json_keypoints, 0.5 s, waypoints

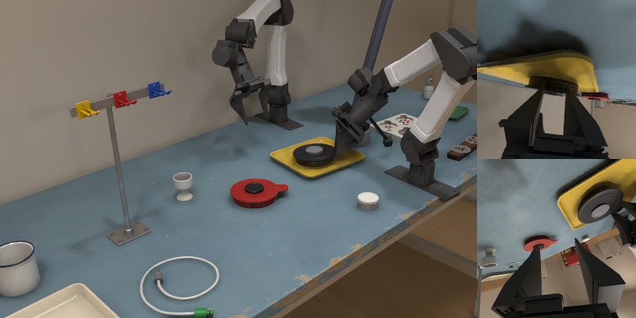R 301 -103 928, 5 62 -78, -94 28 17, 60. L 133 69 834, 60 -43 -68, 61 79 3, 36. Camera 1161 1078 1489, -50 -75 -43, -82 58 -5
{"right": {"points": [295.6, -178.1, 1021.5, 338.9, -114.3, 921.3, 263.7, -91.9, 934.7]}, "left": {"points": [61.1, 120.4, 915.2, 149.4, 91.2, 834.5, 115.6, 46.8, 832.8]}}

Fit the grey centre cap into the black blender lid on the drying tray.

{"right": {"points": [289.2, -213.5, 1028.1, 344.1, -183.0, 918.4, 285.2, -131.6, 931.9]}, "left": {"points": [62.1, 114.8, 901.1, 149.7, 79.4, 823.6, 123.0, 42.1, 824.1]}}
